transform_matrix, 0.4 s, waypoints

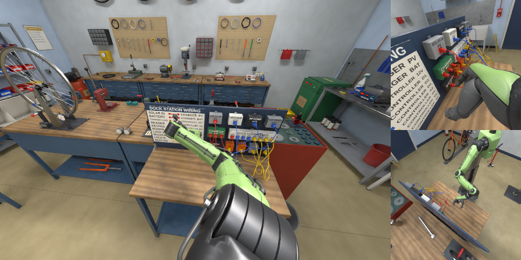R 430 -620 287, 39 -50 -77, -84 -53 -8, 41, tips 15 9 124, 15 85 125, 7 44 74, -10 40 66. Base. Head -60 36. Camera 94 -75 792, 41 -70 -58, -86 -50 0
matrix: 0.368 -0.844 0.389 0.430 -0.682 -0.530 -0.503 -0.620 0.631 -0.080 -0.771 0.287; gripper: 0.041; thumb: 0.015 0.009 0.124; index: 0.015 0.085 0.125; middle: 0.007 0.044 0.074; ring: -0.010 0.040 0.066
base: 0.000 0.000 0.000
head: -1.044 0.620

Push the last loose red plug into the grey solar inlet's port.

matrix: 0.368 -0.850 0.378 0.429 -0.695 -0.521 -0.495 -0.617 0.618 -0.081 -0.782 0.284
